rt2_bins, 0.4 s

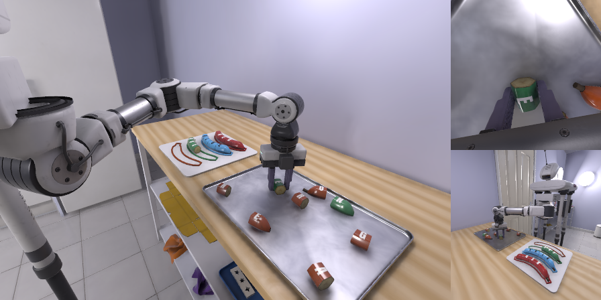R 725 -114 23, 0 0 -100, 86 -51 0, 34. Base. Camera 326 -458 379, 49 76 -43, 84 -55 -2

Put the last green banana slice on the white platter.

0 128 128 136 128 128 128 180 128 128 128
